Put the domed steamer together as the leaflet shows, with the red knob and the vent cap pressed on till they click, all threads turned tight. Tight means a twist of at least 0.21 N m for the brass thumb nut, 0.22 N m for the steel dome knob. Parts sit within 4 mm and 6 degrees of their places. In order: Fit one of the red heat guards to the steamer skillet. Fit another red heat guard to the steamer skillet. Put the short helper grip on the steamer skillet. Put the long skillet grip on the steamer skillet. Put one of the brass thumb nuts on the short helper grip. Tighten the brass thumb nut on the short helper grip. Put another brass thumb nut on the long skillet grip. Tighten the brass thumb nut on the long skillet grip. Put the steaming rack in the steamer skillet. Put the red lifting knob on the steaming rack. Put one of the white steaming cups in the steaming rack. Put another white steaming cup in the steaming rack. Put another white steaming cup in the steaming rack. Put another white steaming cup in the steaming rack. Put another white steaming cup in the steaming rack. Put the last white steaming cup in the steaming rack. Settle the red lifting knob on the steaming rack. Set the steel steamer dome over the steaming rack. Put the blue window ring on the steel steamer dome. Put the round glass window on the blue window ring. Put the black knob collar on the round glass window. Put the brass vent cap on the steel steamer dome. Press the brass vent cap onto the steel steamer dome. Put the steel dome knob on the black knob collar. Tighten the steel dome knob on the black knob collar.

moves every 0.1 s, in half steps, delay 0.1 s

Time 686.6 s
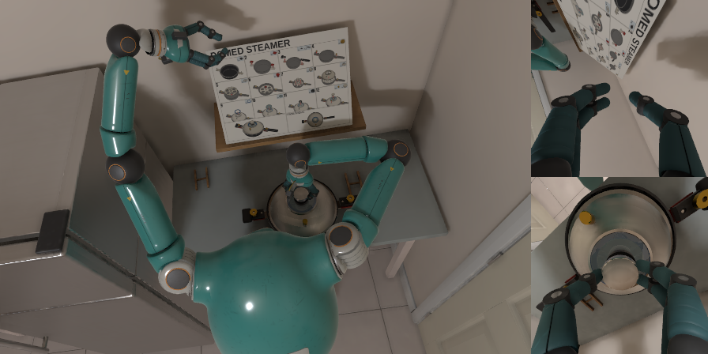C559 R496791405500600500427500569042t500470645i512529646m488529646e569747410 L451659442577549541481456588026t500522646i512479647m488479647e389689376

R498500501500610497500
R501500502502612499500
R501502502502610499500
R501502502500610500500e505482493
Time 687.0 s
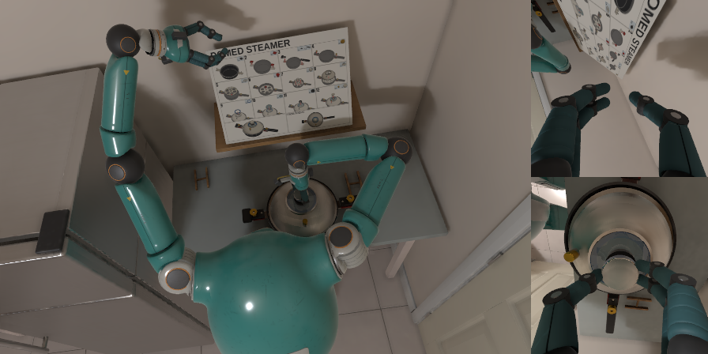C559 R496791405500600500491500600042t500470645i512529646m488529646e570743410 L451659442577549541481456588026t500522646i512479647m488479647e389689376

R501500502499612498500
R501500502500610497500
R501502502500610497500
R501502502502610499500e505482493
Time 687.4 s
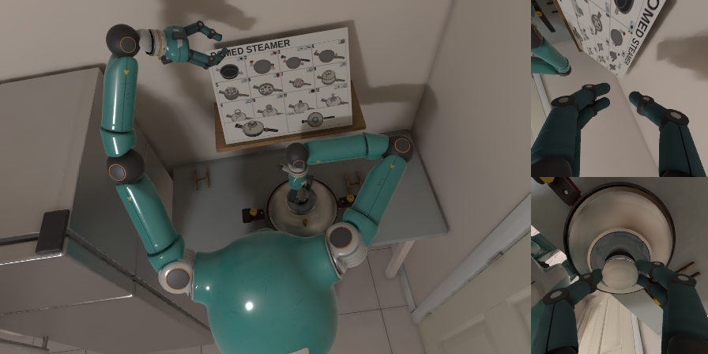C559 R496791405500600500568500573042t500470645i512529646m488529646e570740409 L451659442577549541481456588026t500522646i512479647m488479647e389689376

R501500502502610499500
R501502502499610498500
R501502502499610498500
R503500500500610497500e502480493
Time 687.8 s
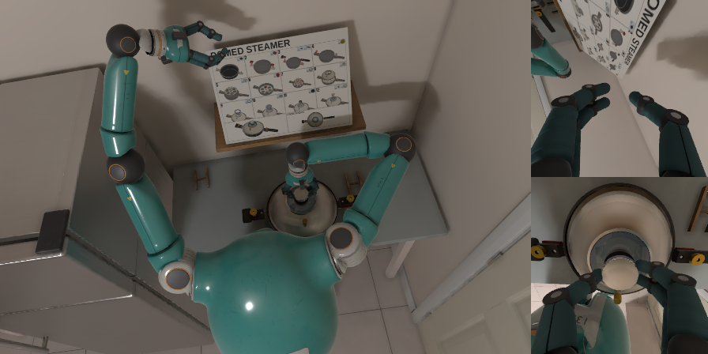C559 R496791406500600499599500490042t500470645i512529646m488529646e571737408 L451659442577549541481456588026t500522646i512479647m488479647e389689376

R503500500500612497500
R503502500500612497500
R503502500500610497500
R503502500500610497500e498482494
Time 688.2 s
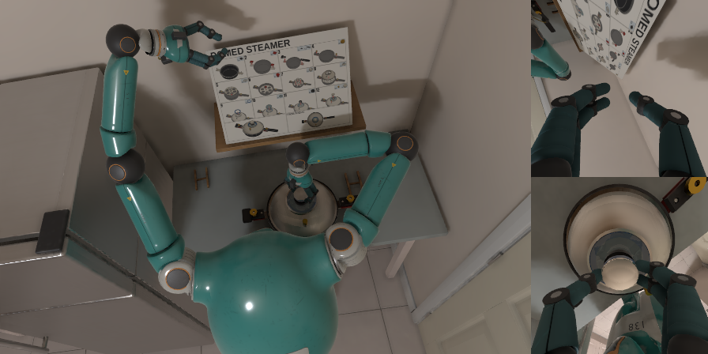C559 R496791406499600500559500419042t500470645i512529646m488529646e571733406 L451659442577549541481456588026t500522646i512479647m488479647e389689376

R502502499500608497500
R502502499499610498500
R502500499499610498500
R500500500499610498500e498482494
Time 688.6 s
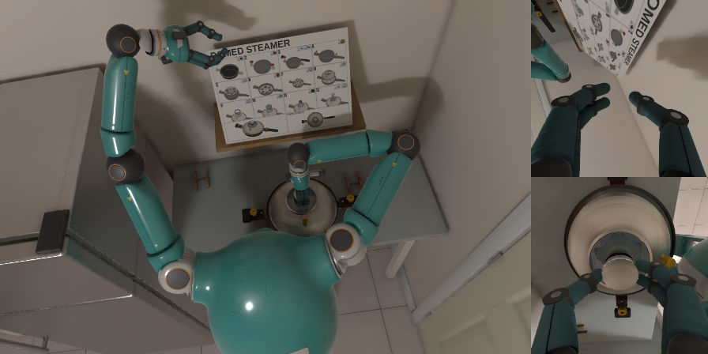C559 R496791406500600500480500402042t500470645i512529646m488529646e571730405 L451659442577549541481456588026t500522646i512479647m488479647e389689376

R500502500499610498500
R500502500499610498500
R500500500499612498500
R500500500500604500500
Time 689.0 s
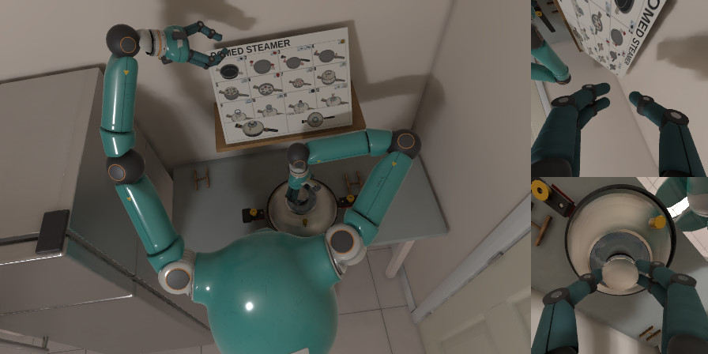C559 R496791405500600500420500440042t500470645i512529646m488529646e571727404 L451659442577549541481456588026t500522646i512479647m488479647e389689376

R500502500500564500500
R500502500500522500500
hold
hold
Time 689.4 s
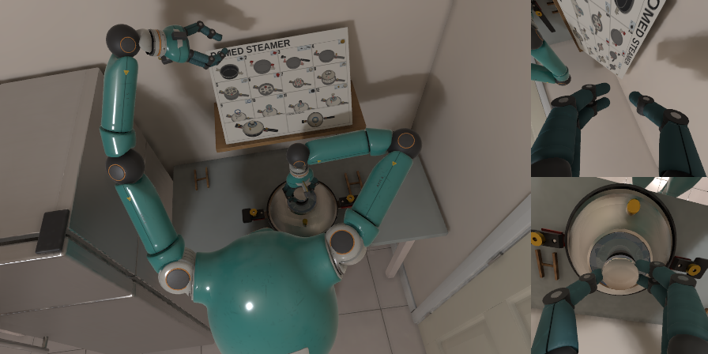C559 R496791405500600500406500465042t500470645i512529646m488529646e571726404 L451659442577549541481456588026t500522646i512479647m488479647e389689376

R500502500500496500500t500515496i500488498m500488498
R500504500500492500500t500505499i500496499m500496499e497496500
R500504500500492500500t500499500i500501500m500501500
R500504500500484500500t500498500i500502500m500502500
R498502501498448501500t500497500i500503500m500503500
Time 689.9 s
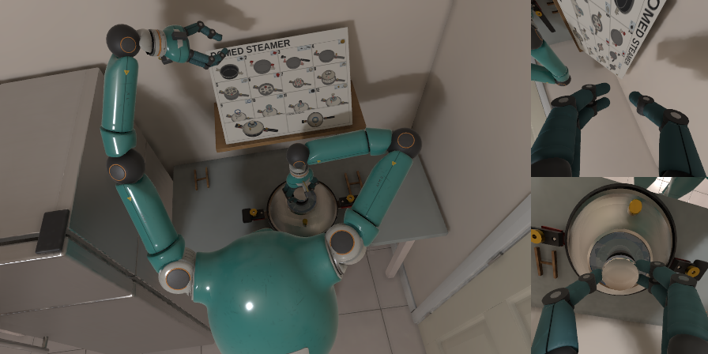C559 R496792405500600501409500459046t500468645i512531646m488531646e571726403 L451659442577549541481456588026t500522646i512479647m488479647e389689376

R498502501498410501500t500496500i500504500m500504500
R500500500500396500500t500496500i500504500m500504500
R500498500501392502500e500508503
R500498500500390503500
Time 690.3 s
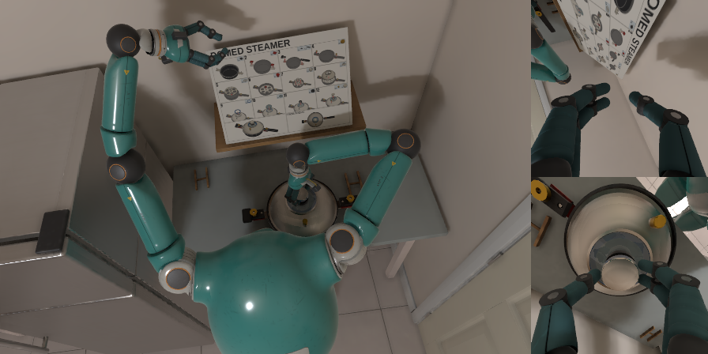C559 R496792405500600500451500413053t500464645i512534646m488535646e571729405 L452659442577549541481456588026t500522646i512479647m488479647e389689376

R500498500498392501500
R500498500500392500500
R498500501500392500500e499510506
R500500500500390500500
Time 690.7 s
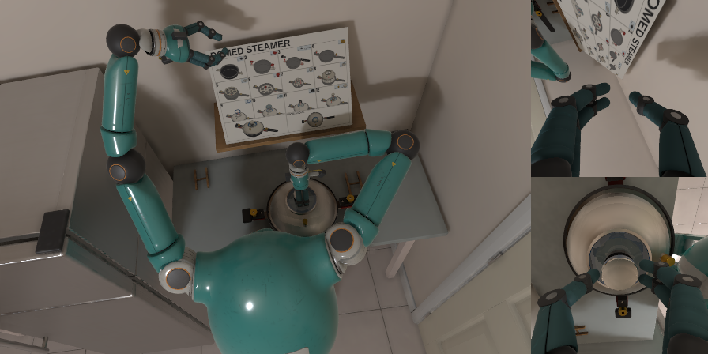C559 R496791405500600500530500405055t500463645i512535646m488535646e571732406 L452659442577549541481456588026t500522646i512479647m488479647e389689376

R499500498500392503500
R499502498500392503500
R500500500500392503500e498512504
R500500500500392500500
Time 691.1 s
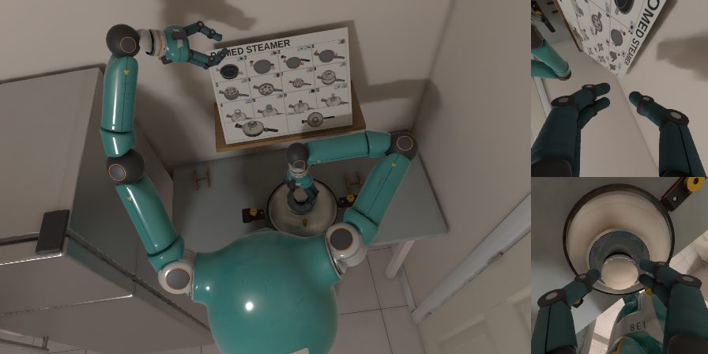C559 R496791405500600500590500457055t500463645i512535646m488535646e571735407 L452659442577549541481456588026t500522646i512479647m488479647e389689376

R500500500500390500500
R500498500500392503500e501512502
R500500500500392503500
R500500500498392501500
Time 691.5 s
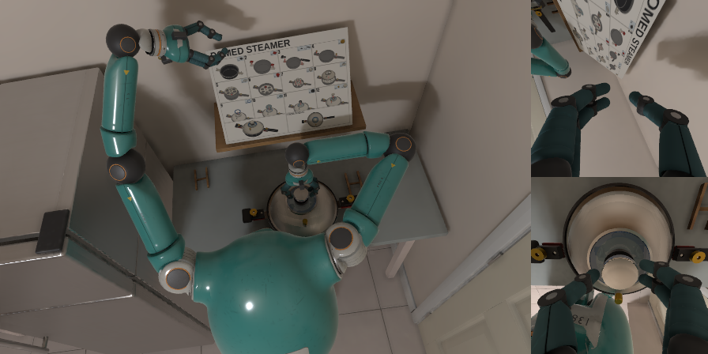C559 R496791405500600500589500546055t500463645i512535646m488535646e571738408 L452658442577549541481456588026t500522646i512479647m488479647e389689376

R500502500498392501500
R500500500500392503500e501512502
R502500499501390502500
R502500499501392502500
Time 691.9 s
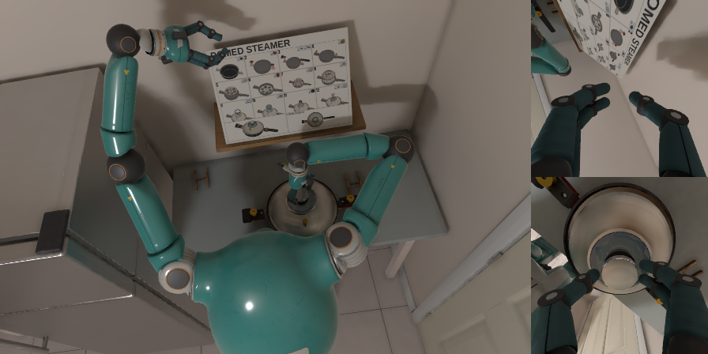C559 R496791405500600500537500593055t500463645i512535646m488535646e570741409 L451659442577549541481456588026t500522646i512479647m488479647e389689376

R500502500498392501500
R500500500498392501500e498514504
R500500500498390501500
R500500500501392502500
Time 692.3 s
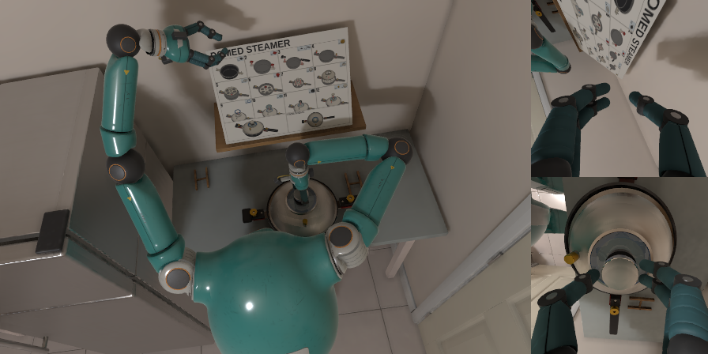C559 R496791405500600500457500590055t500463645i512535646m488535646e570745410 L451659442577549541481456588026t500522646i512479647m488479647e389689376

R500500500501392502500e498516504
R500500500498392501500
R500500500498398501500
R500502500500438500500
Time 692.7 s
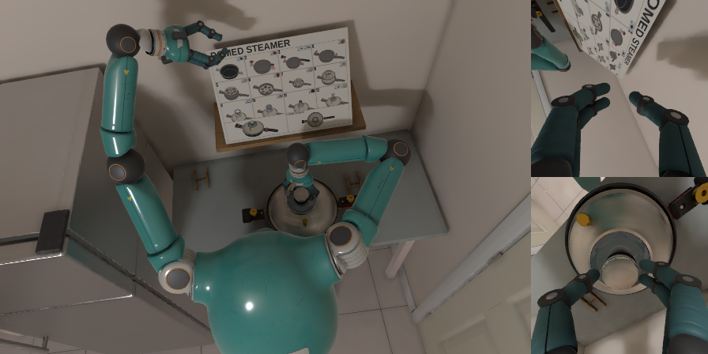C559 R496791405500600500405500530055t500463645i512535646m488535646e569750411 L452659442577549541481456588026t500522646i512479647m488479647e389689376

R500500500500478500500
hold
R500500500500500500500
Rt500504500i500496500m500496500
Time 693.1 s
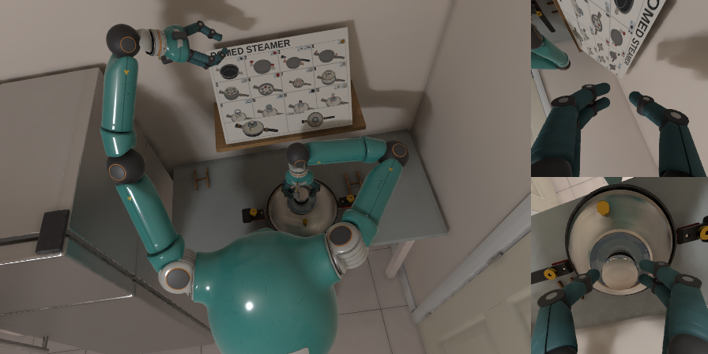C559 R496791405500600500401500512055t500463645i512535646m488535646e569750411 L452659442577549541481456588026t500522646i512479647m488479647e389689376

Rt500505500i500495500m500495500
hold
Rt500505500i500495500m500495500
Rt500500501i500495500m500495500
Rt500499500m500500501
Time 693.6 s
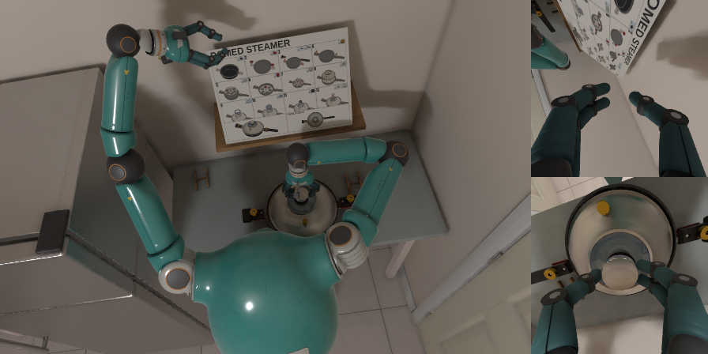C559 R496791405500600500401500512046t500467646i512529647m488531647e569750411 L451659442577549541481456588026t500522646i512479647m488479647e389689376

Rt500510498i500494499m500493499
Rt500522493i500487496m500486496
R501500502500508500500t500530489i500480494m500478493
R500500500500546500500i500480494e505486496
R498500501502586499500t500528490i500478494m500478494
R498500501500606497500
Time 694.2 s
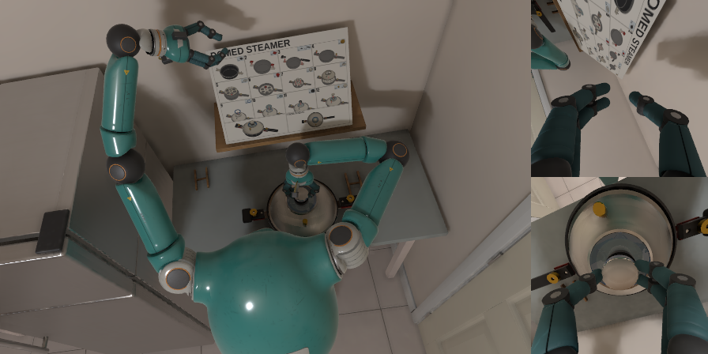C559 R496791405500600500410500544042t500470645i512528646m488529646e569748411 L452659442577549541481456588026t500522646i512479647m488479647e389689376

R498500501499610498500
R498500501500608500500e505480493
R500500503502608499500
R500500503500610497500
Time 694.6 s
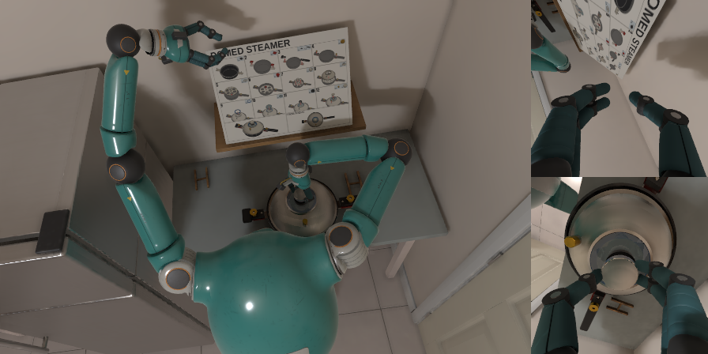C559 R496791405499600500471500596042t500470645i512528646m488529646e570744410 L452659442577549541481456588026t500522646i512479647m488479647e389689376

R501500502500610497500
R501500502499610498500e505480493
R501500502499608498500
R501500502500608497500
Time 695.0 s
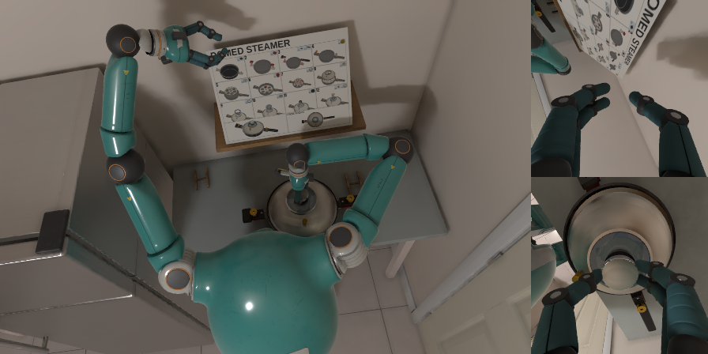C559 R496791405500600500542500591042t500470645i512528646m488529646e570741409 L451659442577549541481456588026t500522646i512479647m488479647e389689376

R501500502500610497500
R501500502500608500500e504482492
R503500500500610500500
R503500500500608497500
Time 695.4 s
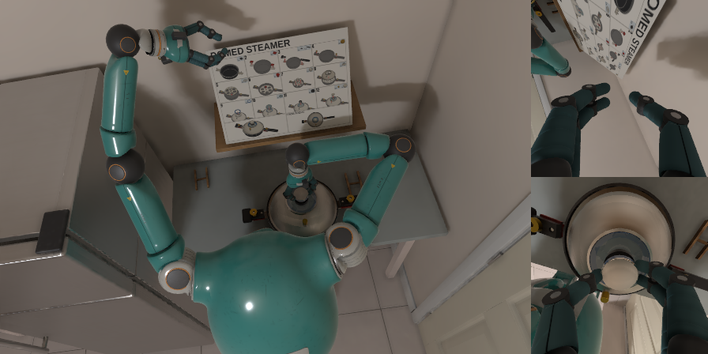C559 R496792405499600500595501531042t500470645i512528646m488529647e571737407 L451659442577549541481456588026t500522646i512479647m488479647e389689376

R503500500500608497500
R503500500499610498500e502482493
R503500500499610498500
R503500500500610497500
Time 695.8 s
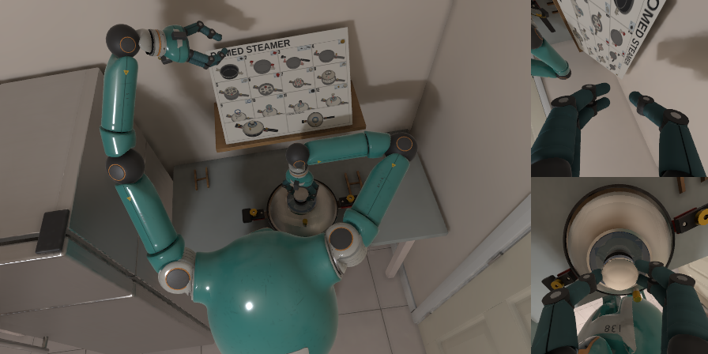C559 R496792405500600500582500443042t500470645i512528646m488529647e571734406 L451659442577549541481456588026t500522646i512479647m488479647e389689376

R502500499500610497500
R502500499500610497500e501480494
R502500499499608498500
R502500499499610498500
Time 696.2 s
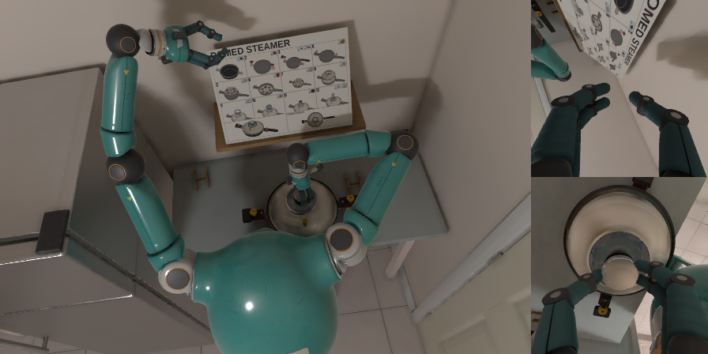C559 R496792405500600500523500403042t500470645i512528646m488529647e571730405 L451659442577549541481456588026t500522646i512479647m488479647e389689376

R502500499499602498500
R500500500499564498500
R500500500500522500500
R500500500500504500500
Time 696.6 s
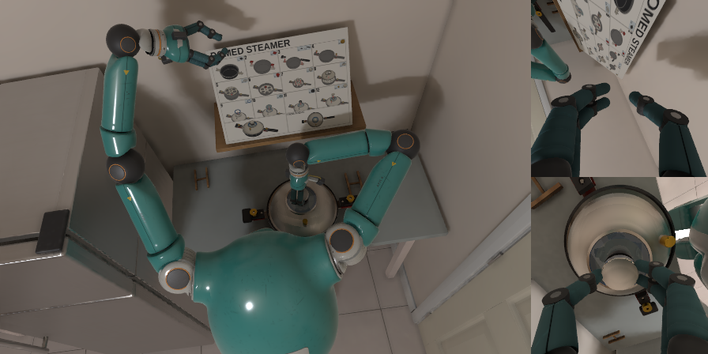C559 R496792405500600500466500406042t500470645i512528646m488529647e571729405 L451659442577549541481456588026t500522646i512479647m488479647e389689376

hold
Rt500532487i500475492m500474491
R500504500t500536484i500472490m500471489
R500508500500502500500t500537484i500471490m500470489
R500510500500514500500
R500510500500526500500i500471489m500470489
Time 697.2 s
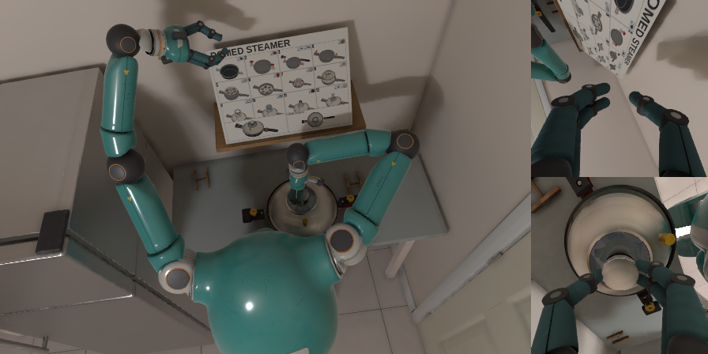C559 R496792405500600500464500407041t500470645i512528646m488529646e571729405 L452659442577549541481456588026t500522646i512479647m488479647e389689376

R500508500500532500500
R500508500500532500500
R500508500499532498500
R500508500499534498500
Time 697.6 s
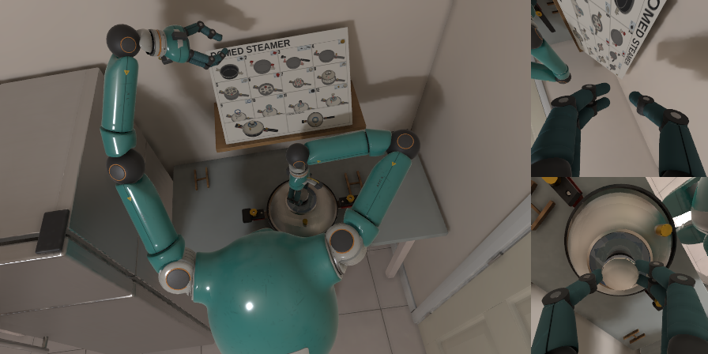C559 R496792405500600500444500417041t500470645i512528646m488529646e571729405 L452659442577549541481456588026t500522646i512479647m488479647e389689376

R500506500500534500500
R500506500500532500500
R500508500500520500500
hold
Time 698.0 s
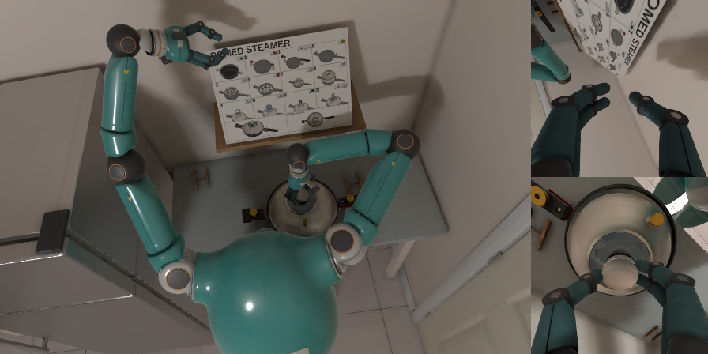C559 R496792405500600500427500432041t500470645i512528646m488529646e571728405 L452659442577549541481456588026t500522646i512479647m488479647e389689376

R500506500500504500500
hold
hold
R500500500500490500500
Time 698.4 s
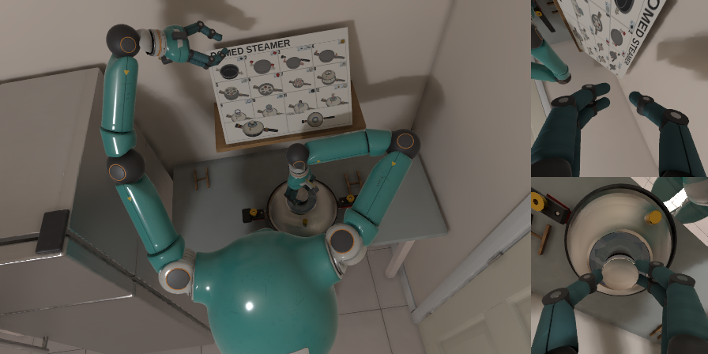C559 R496792405500600500427500432041t500470645i512528646m488529646e571728405 L452659442577549541481456588026t500522646i512479647m488479647e389689376

R500500500500482500500
R500500500500488500500
hold
hold
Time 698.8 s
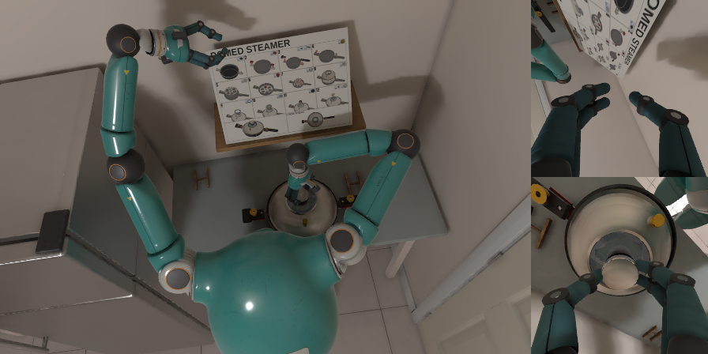C559 R496792405500600500432500426041t500470645i512528646m488529646e571729405 L452659442577549541481456588026t500522646i512479647m488479647e389689376

Rt500529489i500478493m500477492
Rt500510497i500492498m500492498
Rt500499500i500501500m500501500
Rt500498500i500502500m500502500
Rt500497500i500503500m500503500
Rt500497500i500504500m500504500
Rt500495500i500505500m500505500
hold
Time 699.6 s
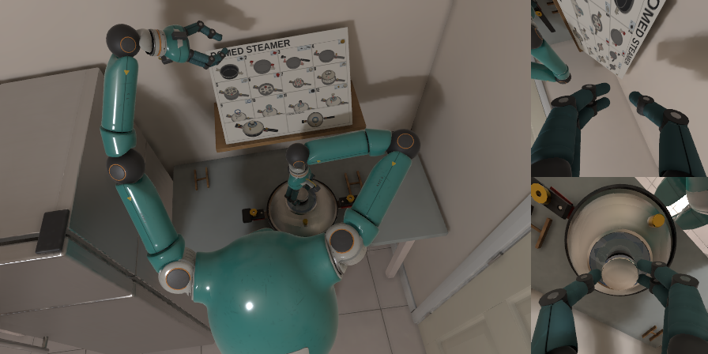C559 R496792405500600500433500426051t500465645i512533646m488534647e571728405 L452659442577549541481456588026t500522646i512479647m488479647e389689376

Rt500498501
Rt500499501
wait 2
R500494500
R500478500
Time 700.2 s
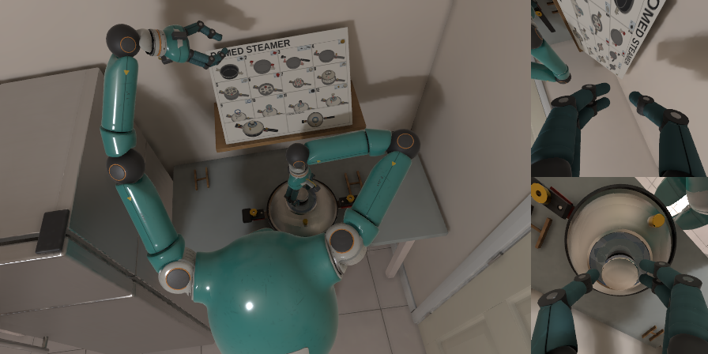C559 R496791405500600500433500426056t500463646i512536646m488536647e571728405 L452659442577549541481456588026t500522646i512479647m488479647e389689376

R498440501
R498404501
R500388500
R499396498
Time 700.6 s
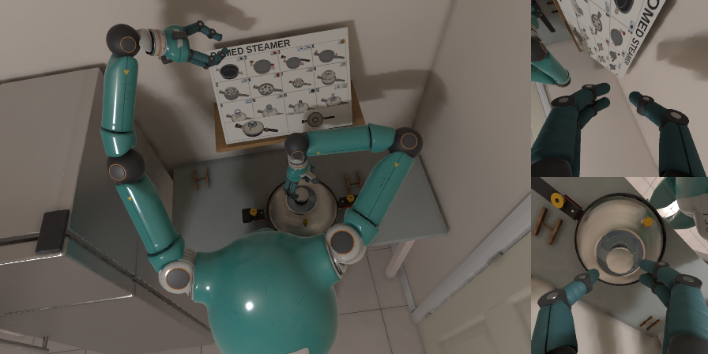C559 R496770405500600501432500426056t500463646i512536646m488536647e570721401 L451659442577549541481456588026t500522646i512479647m488479647e389689376

R500434500
hold
hold
hold
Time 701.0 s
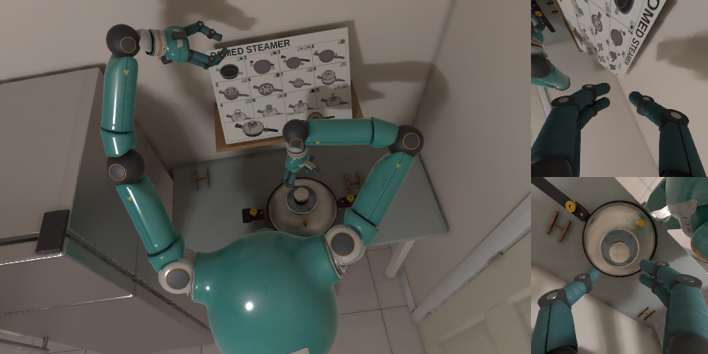C559 R496765405500600500432501426056t500463646i512536646m488536647e570718400 L452659442577549541481456588026t500522646i512479647m488479647e389689376

hold
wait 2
R500500500498498501500
hold
R500500500500500500500
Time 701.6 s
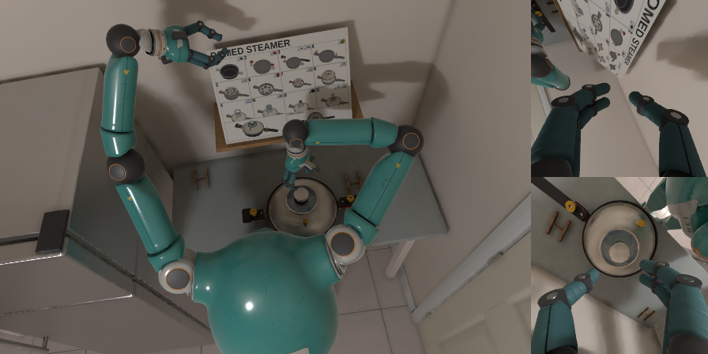C559 R496765405500600500433500426056t500463646i512536646m488536647e570718400 L452659442577549541481456588026t500522646i512479647m488479647e389689376

hold
hold
hold
hold
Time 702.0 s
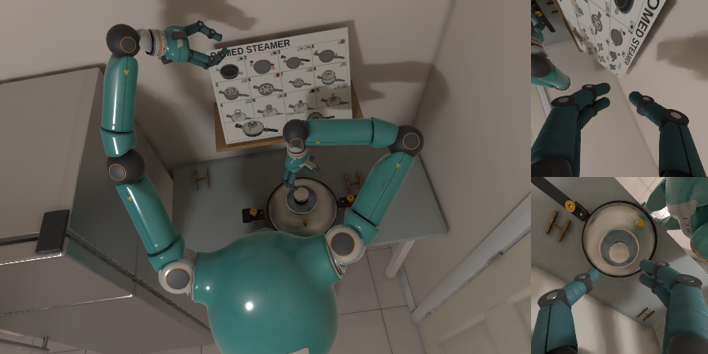C559 R496765405500600500433500426056t500463646i512536646m488536647e570718400 L451659442577549541481456588026t500522646i512479647m488479647e389689376

hold
hold
hold
hold
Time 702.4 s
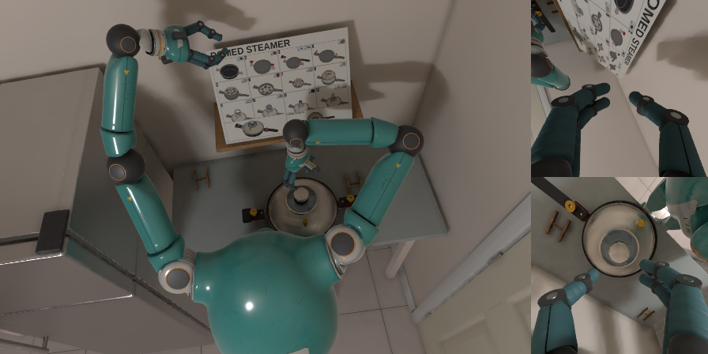C559 R496765405500600500433500426056t500463646i512536646m488536647e570718400 L452659442577549541481456588026t500522646i512479647m488479647e389689376

done
